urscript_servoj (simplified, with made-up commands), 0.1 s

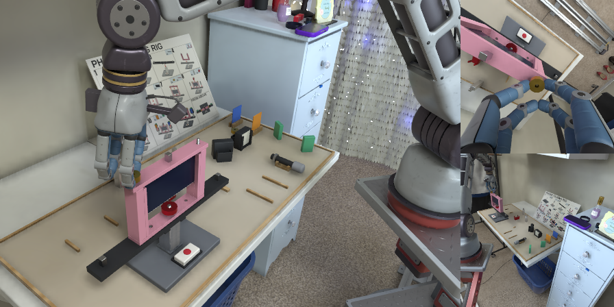R joints 0 34 78 -2 62 -72, 939 -7 1070, 10 -3 -99, 30 95 0, 18, tips 18 -17 146, 18 17 147, -18 7 143, -18 -5 143. Torso joints 420. Base. Camera 939 519 1429, -28 -80 -52, -96 28 7
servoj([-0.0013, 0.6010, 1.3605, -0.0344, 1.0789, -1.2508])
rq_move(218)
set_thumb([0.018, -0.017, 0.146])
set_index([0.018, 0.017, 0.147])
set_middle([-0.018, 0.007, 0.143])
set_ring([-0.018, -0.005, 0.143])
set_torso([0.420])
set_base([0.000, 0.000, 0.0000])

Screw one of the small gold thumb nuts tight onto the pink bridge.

servoj([-0.0093, 0.6071, 1.3496, -0.0871, 1.1148, -0.6896])
rq_move(248)
set_thumb([0.019, -0.005, 0.142])
set_index([0.018, 0.000, 0.141])
set_middle([-0.018, 0.003, 0.141])
set_ring([-0.018, -0.001, 0.141])
set_base([0.000, 0.000, -0.0001])
